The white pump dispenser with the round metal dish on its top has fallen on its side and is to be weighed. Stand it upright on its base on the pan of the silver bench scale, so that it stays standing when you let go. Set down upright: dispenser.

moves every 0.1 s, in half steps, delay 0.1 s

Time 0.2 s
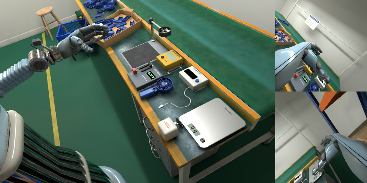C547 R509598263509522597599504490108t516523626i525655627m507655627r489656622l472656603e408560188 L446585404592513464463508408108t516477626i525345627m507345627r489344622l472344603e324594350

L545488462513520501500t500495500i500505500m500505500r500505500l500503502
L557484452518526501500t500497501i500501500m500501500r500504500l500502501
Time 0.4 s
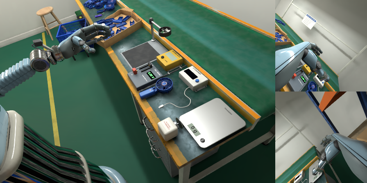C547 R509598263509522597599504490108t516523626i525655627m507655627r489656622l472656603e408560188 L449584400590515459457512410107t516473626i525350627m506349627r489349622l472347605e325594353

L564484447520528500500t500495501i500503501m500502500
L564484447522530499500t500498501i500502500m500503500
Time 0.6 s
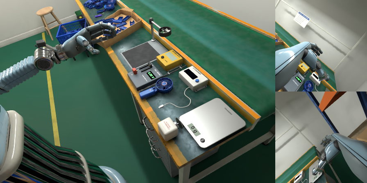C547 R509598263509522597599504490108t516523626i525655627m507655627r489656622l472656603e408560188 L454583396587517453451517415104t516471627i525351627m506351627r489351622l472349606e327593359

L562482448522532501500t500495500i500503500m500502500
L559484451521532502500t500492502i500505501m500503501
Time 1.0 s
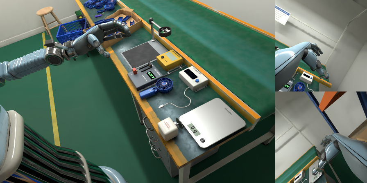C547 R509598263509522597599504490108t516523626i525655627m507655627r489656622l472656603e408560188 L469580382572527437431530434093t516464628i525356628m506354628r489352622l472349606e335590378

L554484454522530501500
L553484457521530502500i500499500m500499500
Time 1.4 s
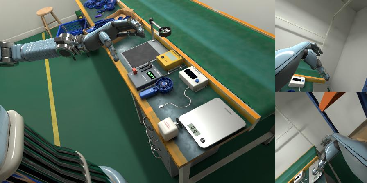C547 R509598263509522597599504490108t516523626i525655627m507655627r489656622l472656603e408560188 L479577373559537428420538454099t516469628i525354627m506354627r489352622l472349606e348581397

L546486462522530501500
L543486463521530502500
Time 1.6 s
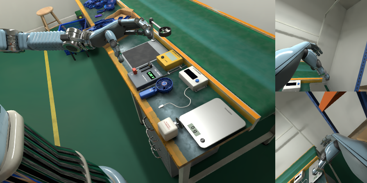C547 R509598263509522597599504490108t516523626i525655627m507655627r489656622l472656603e408560188 L485576367548545424414542471099t516468629i525353627m506353627r489352622l472349606e357573406

L542486466521530502500
L541486469522530501500
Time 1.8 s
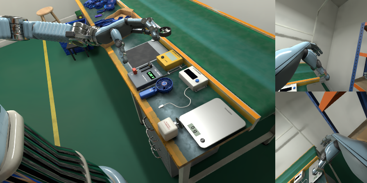C547 R509598263509522597599504490108t516523626i525655627m507655627r489656622l472656603e408560188 L489575363539551423411543484099t516469629i525353627m506353627r489352622l472349606e366564412

L539486469522530501500
L537488470522530501500
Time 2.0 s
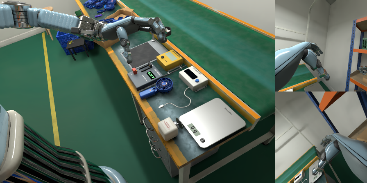C547 R509598263509522597599504490108t516523626i525655627m507655627r489656622l472656603e408560188 L493574359530557424410544498099t516469629i525353627m506353627r489352622l472349606e376554417

L535488471522530501500
L532488473522530501500
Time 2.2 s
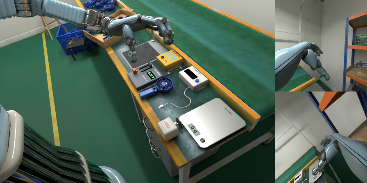C547 R509598263509522597599504490108t516523626i525655627m507655627r489656622l472656603e408560188 L497573356521564426411544512099t516469629i525353627m506353627r489352622l472349606e385544418

L531488475522530501500
L529490476522530501500e572444474
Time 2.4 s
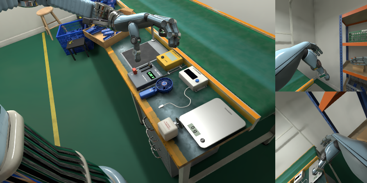C547 R509598263509522597599504490108t516523626i525655627m507655627r489656622l472656603e408560188 L500572353513569429413542526099t516469629i525353627m506353627r489352622l472349606e394535417

L525490478522530501500
L523492479522528501500
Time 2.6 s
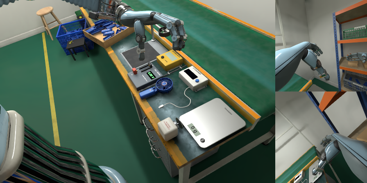C547 R509598263509522597599504490108t516523626i525655627m507655627r489656622l472656603e408561188 L503572351504575434417539539099t516469629i525353627m506353627r489352622l472349606e402529414

L521492479522528501500
L518492481522530501500
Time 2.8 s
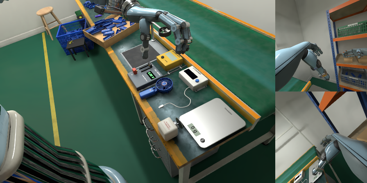C547 R509598263509522597599504490108t516523626i525655627m507655627r489656622l472656603e408561188 L505571349497580441422535551099t516469629i525353627m506353627r489352622l472349606e409524410

L517494484521530502500
L515494485520530500500
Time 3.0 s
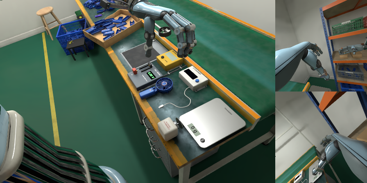C547 R509598263509522597599504490108t516523626i525655627m507655627r489656622l472656603e408561188 L506571347490585448428530563099t516469629i525353627m506353627r489352622l472349606e416520405

L511496486522530499500
L509496487522528499500
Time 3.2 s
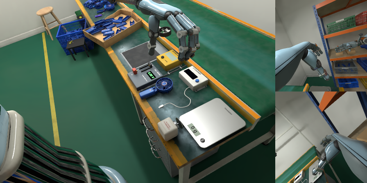C547 R509598263509522597599504490108t516523626i525655627m507655627r489656622l472656603e408561188 L508570346485589456436525573099t516469629i525353627m506353627r489352622l472349606e422519400

L507496490520526500500
L506498493518524501500
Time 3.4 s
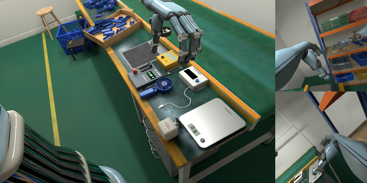C547 R509598263509522597599504490108t516523626i525655627m507655627r489656622l472656603e408561188 L509570345480592465445519581099t516469629i525353627m506353627r489352622l472349606e428518393

L504498494513518501500
L500500496511514500500
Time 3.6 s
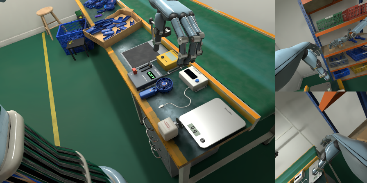C547 R509598263509522597599504490108t516523626i525655627m507655627r489656622l472656603e408561188 L509570345478593471450515586099t516469629i525353627m506353627r489352622l472349606e432518387

L500498500506508499500
hold
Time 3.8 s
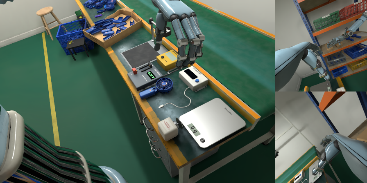C547 R509598263509522597599504490108t516523626i525655627m507655627r489656622l472656603e408561188 L509570345477595477456511589099t516469629i525353627m506353627r489352622l472349606e435519383

L498500501
hold
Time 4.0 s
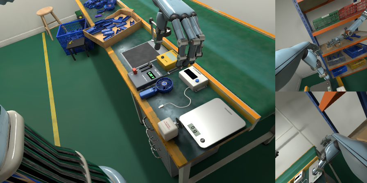C547 R509598263509522597599504490108t516523626i525655627m507655627r489656622l472656603e408560188 L509570345476595478456510589099t516469629i525353627m506353627r489352622l472349606e435519381

hold
hold
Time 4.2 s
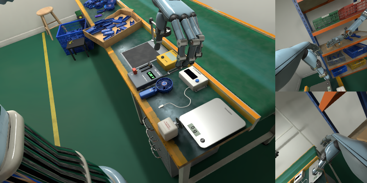C547 R509598263509522597599504490108t516523626i525655627m507655627r489656622l472656603e408560188 L509570345477595478456510589099t516469629i525353627m506353627r489352622l472349606e435519382

R500502500 L500502500
R498508501e500508500 L500508500e503512497
R498516501e500516500 L500518500e502522499
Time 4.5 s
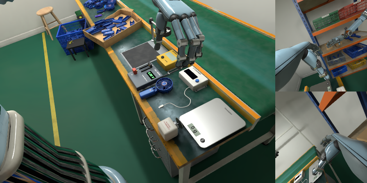C547 R509598263509522597599504490108t516523626i525655627m507655627r489656622l472656603e409560188 L509570345477595478456510589099t516469629i525353627m506353627r489352622l472349606e435519382

R500526500e500526500 L500526500e500530504
R500532500e500532500 L498532501500500500500e500536509
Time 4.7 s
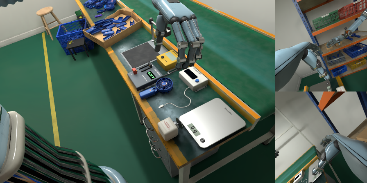C547 R509600263509522597599504490108t516523626i525655627m507655627r489656622l472656603e409562188 L509572345476595477456510589099t516469629i525353627m506353627r489352622l472349606e435521382

R500540500e502536499 L498540501e500542509
R500546500e504538500 L499548503e501546508
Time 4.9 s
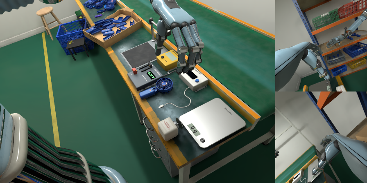C547 R509603263509522597599504490108t516523626i525655627m507655627r489656622l472656603e409566188 L509576345476595478456510589099t516469629i525353627m506353627r489352622l472349606e435525382

R500548500e504540500 L500548500e501546508
R500546500e503540501 L500544500e500544509
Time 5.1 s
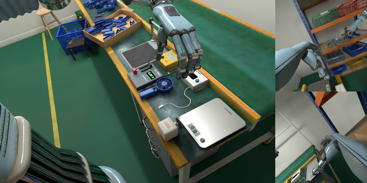C547 R509607263509522597599504490108t516523626i525655627m507655627r489656622l472656603e409570188 L509580345476595478456510589099t516469629i525353627m506353627r489352622l472349606e435530383

R498538501e500536500 L500538500500500500500e500538509
R498536501e500536500 L498536501e500536511
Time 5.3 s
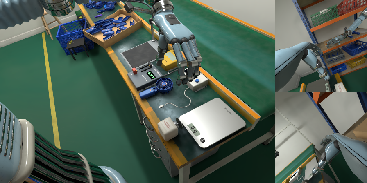C547 R509614263509522597599504490108t516523626i525655627m507655627r489656622l472656603e410574188 L509586345476594478456510589099t516469629i525353627m506353627r489352622l472349606e435535384

R498536501e500536500 L498536501e499534512
R500536500e500534500 L500536500e500534511
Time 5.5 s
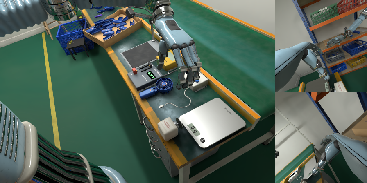C547 R509617263509522597599504490108t516523626i525655627m507655627r489656622l472656603e410578188 L509589345476594478456510589099t516469629i525353627m506353627r489352622l472349606e435539386

R500534500e500532500 L500534500e500534511
R500536500e502532499 L500534500e500534511
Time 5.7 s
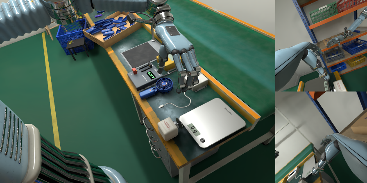C547 R509622263509522597599504490108t516523626i525655627m507655627r489656622l472656603e410582188 L509595345476594478456510589099t516469629i525353627m506353627r489352622l472349606e435543387

R498536501e502534499 L498536501e501536513
R500536500e500536500 L498538501e501538513
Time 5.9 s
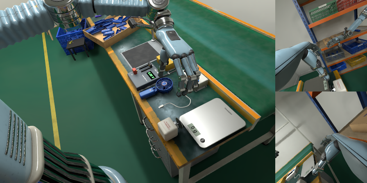C547 R509625263509522597599504490108t516523626i525655627m507655627r489656622l472656603e410585188 L509597345476594478456510589099t516469629i525353627m506353627r489352622l472349606e435547388

R500536500e500534500 L500538500e501536513
R500538500e502534499 L500536500e501536513
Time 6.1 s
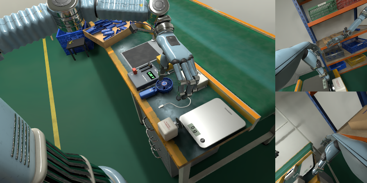C547 R509629263509522597599504490108t516523626i525655627m507655627r489656622l472656603e410589188 L509602345476594478456510589099t516469629i525353627m506353627r489352622l472349606e435551390

R498538501e500534500 L498538501e501538513
R498532501e500532500 L500534500e501534513
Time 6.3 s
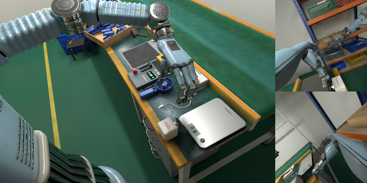C547 R509635263509522597599504490108t516523626i525655627m507655627r489656622l472656603e410593188 L509607345476594478456510589099t516469629i525353627m506353627r489352622l472349606e435555391

R498536501e502534499 L500538500e501536513
R500540500e502536499 L498538501e502538514
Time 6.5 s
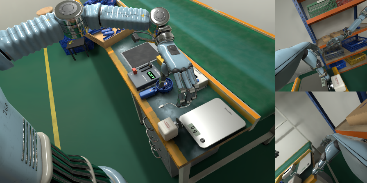C547 R509638263509522597599504490108t516523626i525655627m507655627r489656622l472656603e410597188 L509611345476594478456510589099t516469629i525353627m506353627r489352622l472349606e435558392

R500538500e502534499 L498538501e500538515
R500538500e503534501 L500538500e502538514
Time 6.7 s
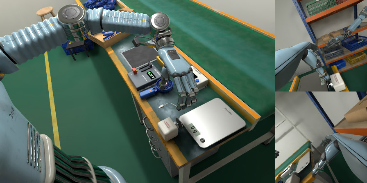C547 R509643263509522597599504490108t516523626i525655627m507655627r489656622l472656603e411601189 L509616345476594478456510589099t516469629i525353627m506353627r489352622l472349606e435563394

R500538500498500501500e501534502 L500538500e504538514
R500538500e501534502 L500538500e502538514
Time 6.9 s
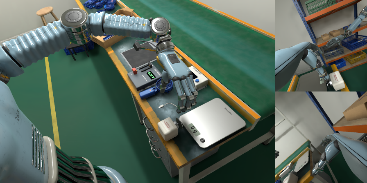C547 R509647263509522597599504490108t516523626i525655627m507655627r489656622l472656603e411604189 L509620345476594478456510589099t516469629i525353627m506353627r489352622l472349606e435567396

R498536501e502532499 L498534501e502536514
R498538501e503534501 L498538501e502538514
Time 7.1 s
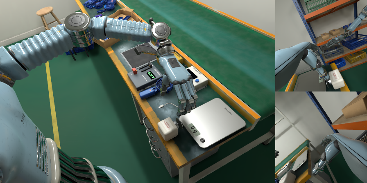C547 R509650263509523597599504490108t516523626i525655627m507655627r489656622l472656603e411608189 L509623345476594478456510589099t516469629i525353627m506353627r489352622l472349606e436571397

R500538500e503534501 L498538501e502538514
R500534500e503532501 L500536500e502536514
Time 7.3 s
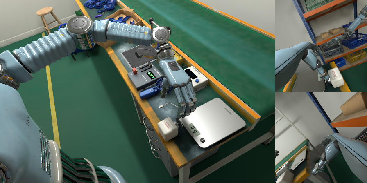C547 R509656263509523597599504490108t516523626i525655627m507655627r489656622l472656603e411612189 L509628345476595478456510589099t516469629i525353627m506353627r489352622l472349606e436575399

R500534500e503532501 L500534500e502538514
R500538500e504532500 L498536501e502538514
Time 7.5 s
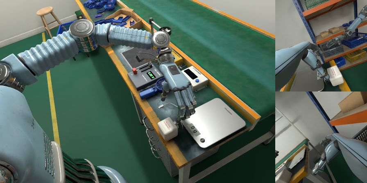C547 R509659263509523597599504490108t516523626i525655627m507655627r489656622l472656603e411615189 L509632345476594478456510589099t516469629i525353627m506353627r489352622l472349606e436579400

R498536501e504530500 L498534501e502536514
R498532501e503530501 L498532501e502534514
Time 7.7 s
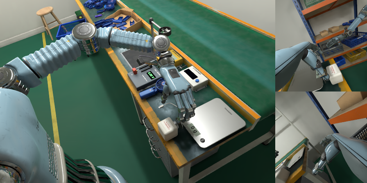C547 R509663263509523597599504490108t516523626i525655627m507655627r489656622l472656603e412619189 L509635345476594478456510589099t516469629i525353627m506353627r489352622l472349606e436583402

R500528500502500499500e500528500 L498528501e503532516
R500520500e500524500 L499520498e502528514
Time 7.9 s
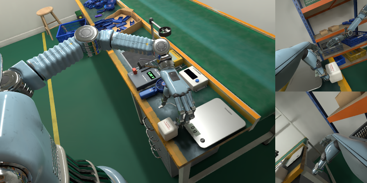C547 R509666263509523597599504490108t516523626i525655627m507655627r489656622l472656603e412622189 L509639345476594478456510589099t516469628i525353627m506353627r489352622l472349606e436587404

R500512500e499514498 L499510498e500518511
R498502501 L497500499e500506504
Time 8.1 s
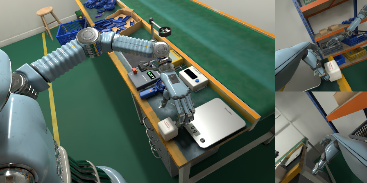C547 R509670263509522597599504490108t516523626i525655627m507655627r489656622l472656603e412625189 L509642345476594478456510589099t516469629i525353627m506353627r489352622l472349606e436590406

hold
hold
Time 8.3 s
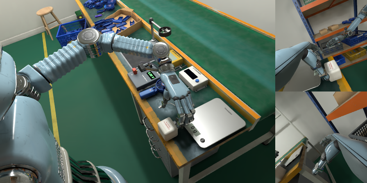C547 R509670263509522597599504490108t516523626i525655627m507655627r489656622l472656603e412625189 L509642345476595478456510589099t516469628i525353627m506353627r489352622l472349606e436590406

hold
hold
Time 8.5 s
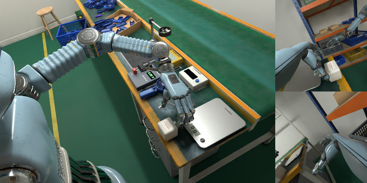C547 R509670263509522597599504490108t516523626i525655627m507655627r489656622l472656603e412625189 L509642345476595478456510589099t516469629i525353627m506353627r489352622l472349606e436590406

L499510498498500505500
L498520496495500513500
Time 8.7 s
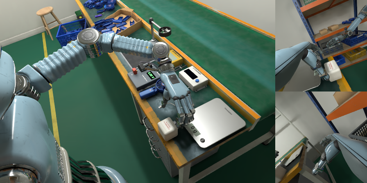C547 R509670263509522597599504490108t516523626i525655627m507655627r489656622l472656603e412625189 L509642345476594478456510589099t516469629i525353627m506353627r489352622l472349606e436590406

L498534495491500519500
L493544494490500522500i500502500m500502500r500502500l500502500
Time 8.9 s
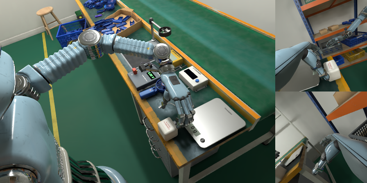C547 R509670263509522597599504490108t516523626i525655627m507655627r489656622l472656603e412625189 L509644344472593476456510589099t516469629i525353627m506353627r489352622l472349606e437592405

L488556492491500524500t500498498
L485560491490500522500t500498501i500502501m500501500r500504500l500504500
